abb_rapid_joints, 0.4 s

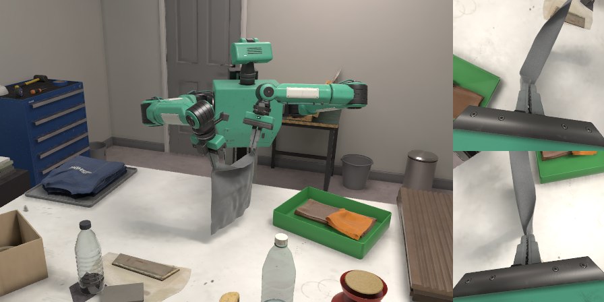R joints 101 27 -86 57 -65 108 -101, 697 -201 1134, -28 26 -92, 68 73 0, 2. L joints 110 22 -89 108 -86 77 -116, 529 -42 1138, 28 -25 -93, -44 -89 11, 3. Torso joints 619. Base. Camera 2039 -301 1687, -93 10 -35, 10 100 2
T_ROB_R: MoveAbsJ [100.6,27.5,-85.7,56.9,-64.8,108.3,-100.9], vmax, fine, tool0;
T_ROB_R: g_MoveTo 1.9;
T_ROB_L: MoveAbsJ [110.0,21.6,-88.5,107.9,-85.7,77.1,-116.4], vmax, fine, tool0;
T_ROB_L: g_MoveTo 2.9;
Set_torso [619.0];
Set_base [0.0,0.0,0.0];

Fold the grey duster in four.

T_ROB_R: g_MoveTo 0.0;
T_ROB_L: g_MoveTo 5.8;
Set_base [0.0,-0.1,0.0];
